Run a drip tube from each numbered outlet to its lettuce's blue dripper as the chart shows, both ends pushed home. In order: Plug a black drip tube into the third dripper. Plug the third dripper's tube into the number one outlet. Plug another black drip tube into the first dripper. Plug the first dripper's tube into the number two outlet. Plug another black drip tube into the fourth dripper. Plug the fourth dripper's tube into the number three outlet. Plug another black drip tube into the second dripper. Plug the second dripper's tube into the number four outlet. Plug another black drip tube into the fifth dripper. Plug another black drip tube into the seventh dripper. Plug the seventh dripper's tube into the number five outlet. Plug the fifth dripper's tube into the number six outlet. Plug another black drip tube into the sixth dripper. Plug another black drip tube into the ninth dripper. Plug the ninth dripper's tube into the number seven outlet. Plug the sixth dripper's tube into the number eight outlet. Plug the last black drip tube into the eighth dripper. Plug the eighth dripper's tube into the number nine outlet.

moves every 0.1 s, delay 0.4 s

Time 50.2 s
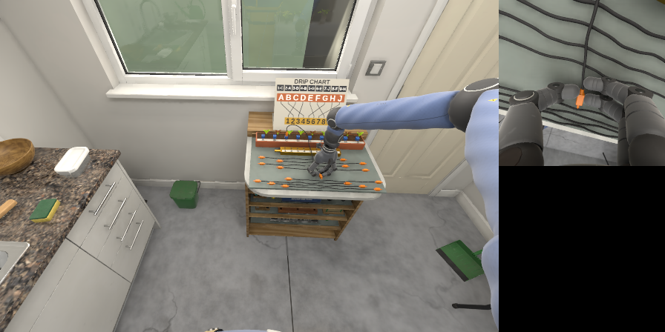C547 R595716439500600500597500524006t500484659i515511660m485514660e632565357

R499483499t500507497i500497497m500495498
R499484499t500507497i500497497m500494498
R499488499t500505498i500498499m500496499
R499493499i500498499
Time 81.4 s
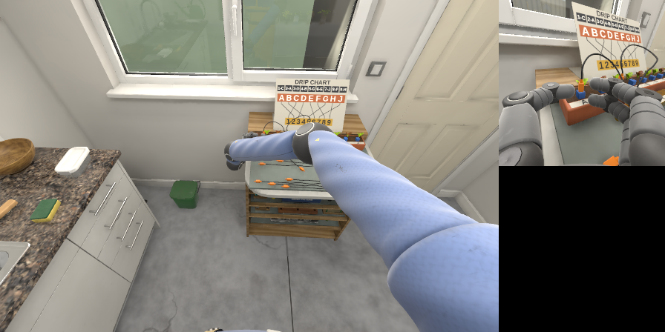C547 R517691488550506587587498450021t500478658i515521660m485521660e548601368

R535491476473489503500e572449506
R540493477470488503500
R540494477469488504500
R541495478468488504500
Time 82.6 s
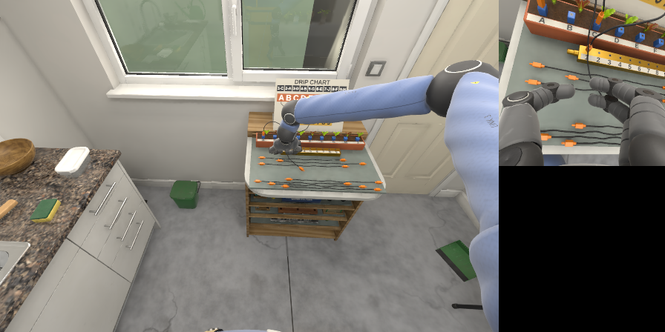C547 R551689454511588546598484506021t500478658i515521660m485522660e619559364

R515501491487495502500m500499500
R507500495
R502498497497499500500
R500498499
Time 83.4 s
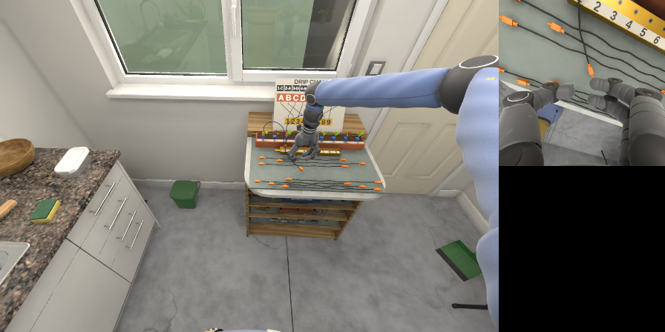C547 R568692444500600500596500529021t500478658i515521660m485521660e623556362

R510527501500490500500
R514536502501488500500
R514539501501489500500
R510534501501492500500
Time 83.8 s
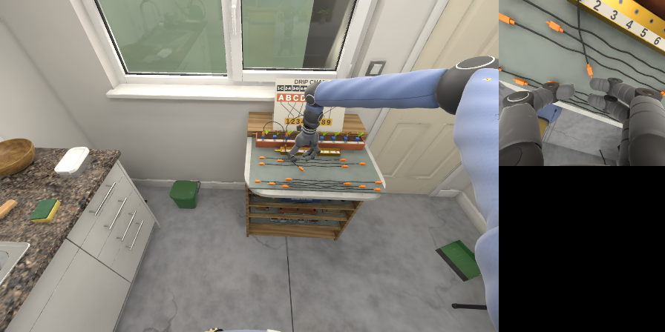C547 R569694444501600500595499532021t500478658i515521660m485521660e622556363

R504525500500495500500
R498516501
R494508505
R492502509
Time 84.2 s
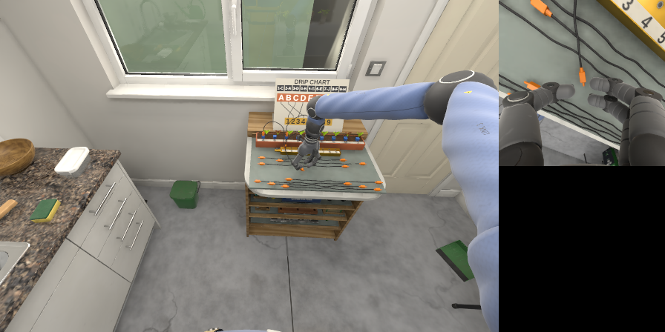C547 R575709445500600500589500546021t500478658i515521660m485521660e620564363

R490498511
R490498511
R493498507
R496497502
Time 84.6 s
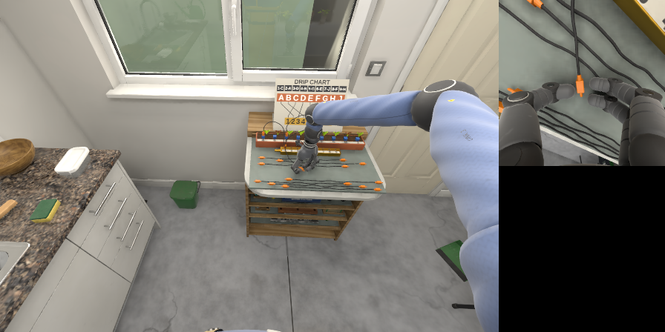C547 R575716447500600500587500549021t500478658i515521660m485521660e616570364

hold
hold
hold
hold
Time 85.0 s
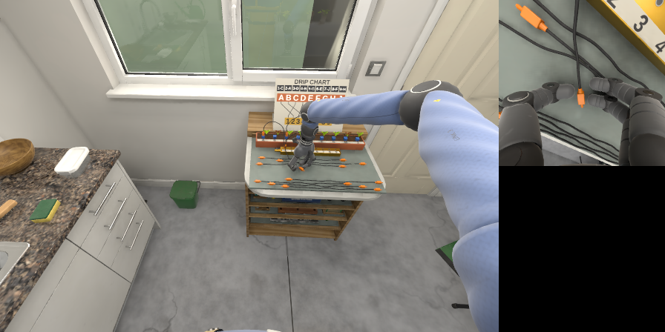C547 R571716451500600500587500549021t500478658i515521660m485521660e610571366

hold
hold
R499498499
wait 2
R499499499
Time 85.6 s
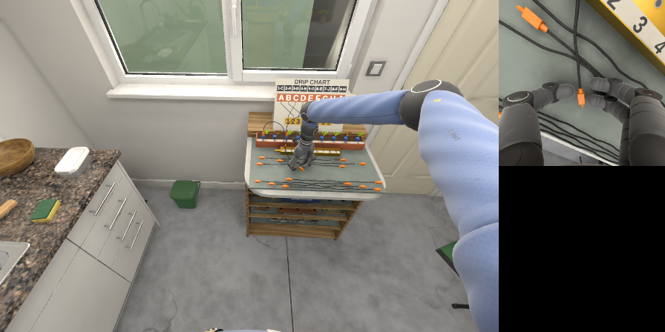C547 R571716451500600500587500549021t500478658i515521660m485521660e610571367

R499500499
hold
hold
R499500499
hold
Ri500500501
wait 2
R499501498t500505500i500496501m500495500
hold
Ri500500501m500495500
R498502498t500503500i500501500m500495500
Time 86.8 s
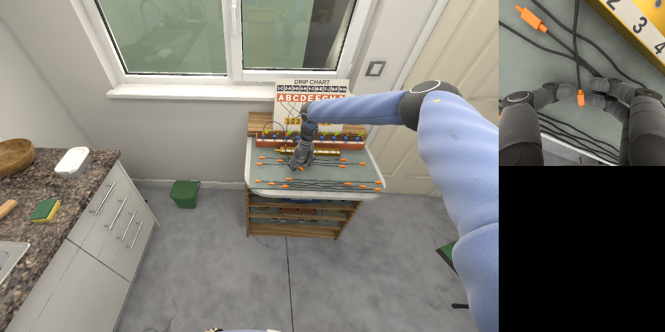C547 R571716452500600500587500549021t500478658i515521659m485521660e610571367

Rt500503500m500495500
R498501498t500503500m500495500
Rt500500499i500498500m500499499
Rt500504497i500495499m500496497
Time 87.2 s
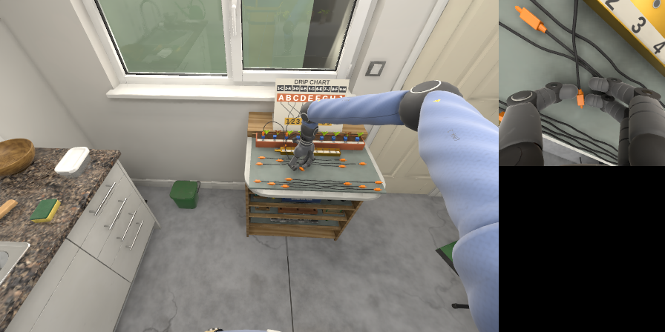C547 R571716452500600501587499549013t500482658i515520660m485516660e610571367

R498498498t500508495i500492498m500493496
R498495498i500492498
R498489498i500494498m500493497
R499484499500500499500t500506497i500496499m500492497
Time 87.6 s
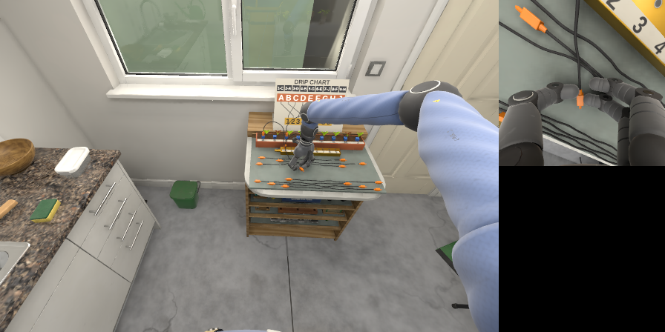C547 R571716452500600500587499549010t500484658i515520659m485513660e610571367

R499483499
R499485499500500500500t500507497m500491496
R499491499i500499500
R499496499t500507497i500499500m500490496
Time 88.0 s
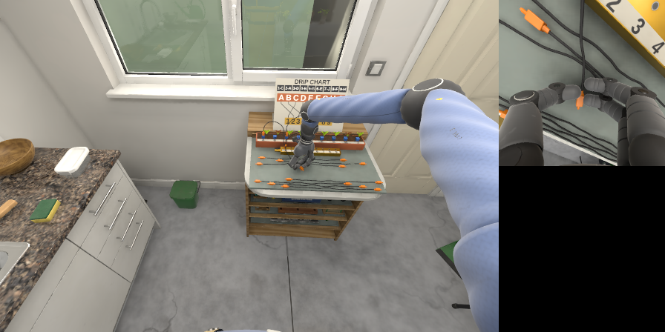C547 R571714451501600500587500549003t500487656i515513657m485513659e610570366

Ri500498500
hold
R499499498
R499503498t500508496m500489495
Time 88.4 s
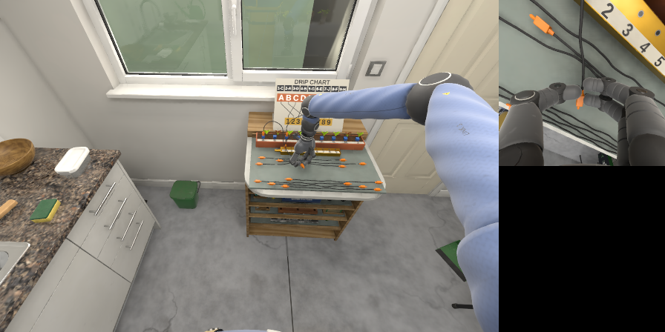C547 R571710452501600500587499549001t500488657i515511657m485513660e612566367

R499508499
R499512500
R500513500
R500509499
